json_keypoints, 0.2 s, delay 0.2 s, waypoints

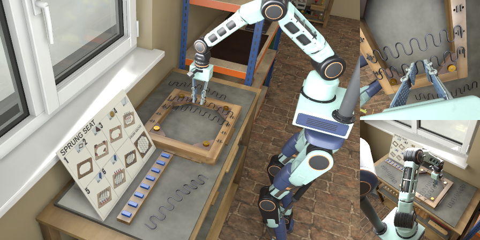R 539 86 111, 0 0 -100, 100 -1 0, 25. Base. Camera 125 1468 1070, 27 -75 -60, -93 -38 5
{"arm": {"points": [539.2, 86.0, 231.0, 516.5, 86.2, 111.0, 561.9, 85.6, 111.0]}, "base": [0.0, 0.0, 0.000]}

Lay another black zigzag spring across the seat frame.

{"arm": {"points": [538.2, 85.2, 226.3, 519.8, 85.2, 106.2, 557.5, 84.7, 106.3]}, "base": [-0.1, -0.4, 0.000]}
